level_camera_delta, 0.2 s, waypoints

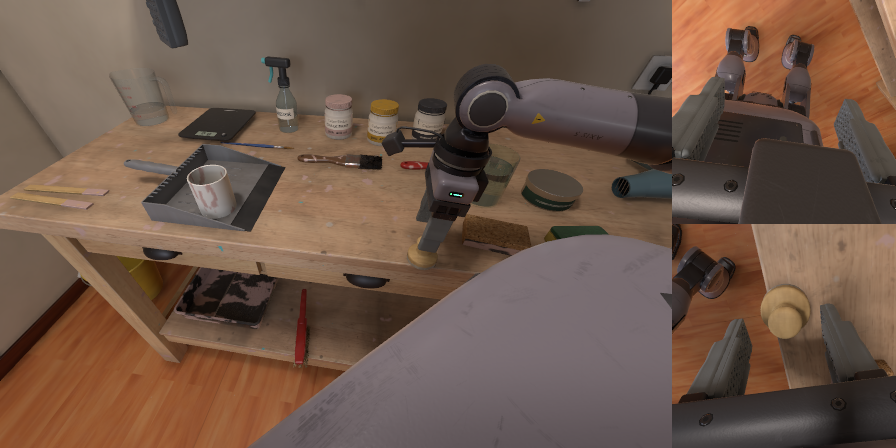R 149 325 339, -9 100 1, 16 0 99, 58. L -137 25 165, 0 100 0, 81 0 59, 94. Camera 400, 0 68 73, 100 0 0

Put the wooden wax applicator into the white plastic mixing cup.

R500519500500500500500 L500500500
